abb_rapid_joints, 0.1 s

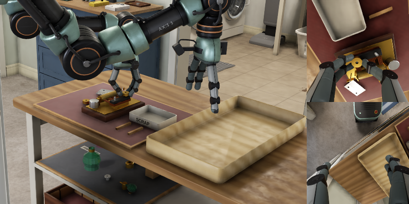R joints 30 -10 87 -10 -117 -89, 564 -183 257, 0 1 -100, 0 100 1, 126, tips 0 -75 146, 12 74 147, -12 74 147. L joints 11 14 80 14 -90 8, 486 328 79, 0 0 -100, -98 -18 0, 16, tips 0 17 145, 12 -17 147, -12 -16 147. Torso joints 889. Base. Camera 124 -1253 693, 26 89 -37, 96 -27 4
T_ROB_R: MoveAbsJ [30.1,-10.0,87.0,-9.9,-116.6,-89.2], vmax, fine, tool0;
T_ROB_R: g_MoveTo 126.1;
T_ROB_R: Set_thumb [0.0,-74.9,145.6];
T_ROB_R: Set_index [11.5,73.7,146.7];
T_ROB_R: Set_middle [-11.5,73.7,146.7];
T_ROB_L: MoveAbsJ [10.9,14.0,79.8,13.9,-90.5,8.0], vmax, fine, tool0;
T_ROB_L: g_MoveTo 16.4;
T_ROB_L: Set_thumb [0.0,17.0,145.0];
T_ROB_L: Set_index [11.5,-17.2,146.6];
T_ROB_L: Set_middle [-11.5,-15.8,146.6];
Set_torso [889.4];
Set_base [0.0,0.0,0.0];

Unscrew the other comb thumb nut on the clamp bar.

T_ROB_R: MoveAbsJ [30.1,-9.9,87.0,-9.8,-116.6,-89.2], vmax, fine, tool0;
T_ROB_L: MoveAbsJ [11.1,13.7,79.6,13.7,-90.6,35.4], vmax, fine, tool0;
T_ROB_L: g_MoveTo 2.0;
T_ROB_L: Set_thumb [0.0,4.3,139.7];
T_ROB_L: Set_index [11.5,-7.2,143.3];
T_ROB_L: Set_middle [-11.5,-6.0,142.4];
Set_base [-0.1,-0.1,0.0];
